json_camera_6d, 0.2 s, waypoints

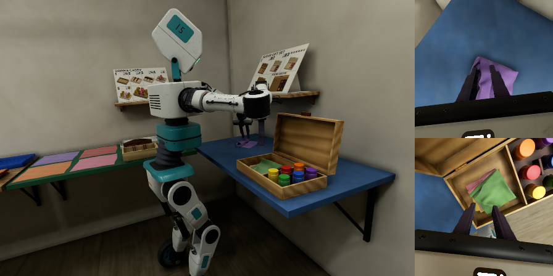R 265 19 1040, 7 97 23, -27 25 -93, 42. L 286 -14 1583, 26 77 59, 90 3 -44, 30. Base. Camera 1234, -8 -97 -23
{"right": {"position": [0.265, 0.019, 1.040], "rotation": [0.960, -0.004, -0.280, -0.271, 0.245, -0.931], "gripper": 0.042}, "left": {"position": [0.286, -0.014, 1.583], "rotation": [0.354, -0.642, 0.680, 0.899, 0.033, -0.437], "gripper": 0.030}, "base": [0.000, 0.000, 0.000]}

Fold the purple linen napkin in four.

{"right": {"position": [0.254, 0.012, 1.096], "rotation": [0.958, -0.004, -0.287, -0.277, 0.247, -0.929], "gripper": 0.042}, "left": {"position": [0.268, -0.032, 1.589], "rotation": [0.353, -0.641, 0.682, 0.900, 0.033, -0.435], "gripper": 0.030}, "base": [0.000, 0.000, 0.000]}
